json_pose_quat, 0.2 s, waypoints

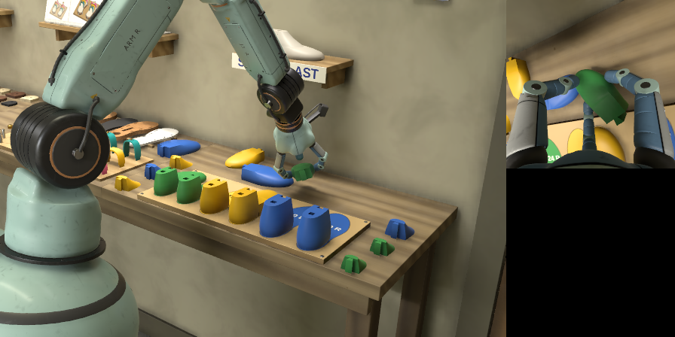R 551 -100 71, 56 8 -82, -62 -63 -48, 49, tips 0 -27 144, 32 13 146, -32 14 146. Base. Camera -596 -747 552, 77 53 -35, 57 -82 3
{"arm": {"position": [0.551, -0.100, 0.071], "rotation": [0.160, -0.867, 0.401, -0.250], "gripper": 0.049, "thumb": [0.000, -0.027, 0.144], "index": [0.032, 0.013, 0.146], "middle": [-0.032, 0.014, 0.146]}, "base": [0.000, 0.000, 0.000]}

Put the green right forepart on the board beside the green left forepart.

{"arm": {"position": [0.547, -0.095, 0.073], "rotation": [0.112, -0.919, 0.281, -0.252], "gripper": 0.033, "thumb": [0.000, -0.026, 0.144], "index": [0.019, 0.011, 0.143], "middle": [-0.019, 0.011, 0.143]}}
